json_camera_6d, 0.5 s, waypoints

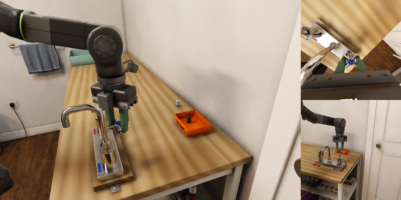R -89 73 527, 4 90 44, 89 16 -42, 32. Camera 1262, -5 -90 -44
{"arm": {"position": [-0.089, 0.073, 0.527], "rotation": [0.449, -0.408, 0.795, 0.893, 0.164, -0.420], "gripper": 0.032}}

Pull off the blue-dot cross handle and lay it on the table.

{"arm": {"position": [-0.028, 0.123, 0.612], "rotation": [0.449, -0.412, 0.793, 0.892, 0.157, -0.423], "gripper": 0.000}}
